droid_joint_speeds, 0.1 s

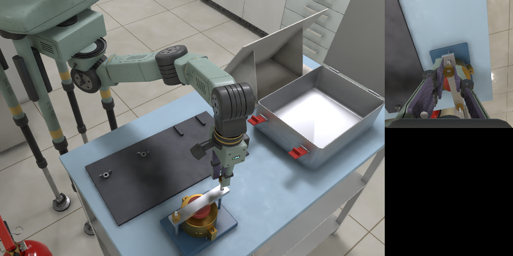R joints -10 113 81 48 78 111 84, 828 -171 168, 0 0 -100, 81 -58 0, 18. Torso joints 573. Base. Camera 1025 -643 862, -36 59 -72, 85 53 1

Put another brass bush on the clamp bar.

[-0.04, -0.03, 0.00, 0.09, -0.01, -0.03, -0.05, 0.91, 0.000, 0.000, 0.000, 0.00]
